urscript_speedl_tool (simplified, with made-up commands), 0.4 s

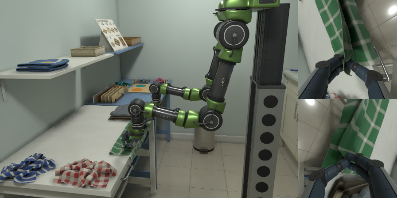R -42 621 1637, -57 79 -24, -73 -61 -31, 0, tips 0 -3 141, 12 5 144, -12 6 145. L -131 592 1236, -45 76 47, 53 65 -55, 0, tips 0 4 145, 12 -2 147, -12 -5 147. Base. Camera 1451, -1 28 96, 100 3 0

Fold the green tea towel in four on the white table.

right: speedl(in_tool([0.000, 0.000, 0.000, 0.00, 0.00, 0.00]), a=5)
right: rq_move(255)
right: set_thumb([0.000, 0.000, 0.000])
right: set_index([0.000, 0.000, 0.000])
right: set_middle([0.000, 0.000, 0.000])
left: speedl(in_tool([-0.034, -0.098, 0.009, 0.18, -0.01, 0.00]), a=5)
left: rq_move(255)
left: set_thumb([0.000, 0.000, 0.000])
left: set_index([0.000, 0.000, 0.000])
left: set_middle([0.000, 0.000, 0.000])
set_base([0.000, 0.000, 0.000])
